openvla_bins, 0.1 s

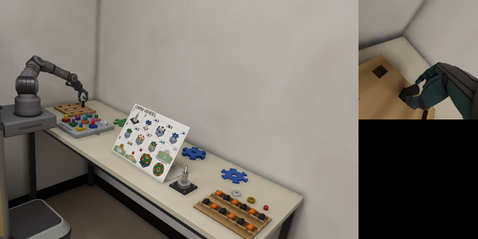R -723 -138 2313, -13 94 32, 65 -17 74, 20, tips 13 16 104, 13 62 105, 5 37 62. Base. Camera 1597, 13 -93 -33

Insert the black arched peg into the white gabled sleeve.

128 128 128 128 128 128 61 128 128 128 128 127 128 128 128 128 128 128 128
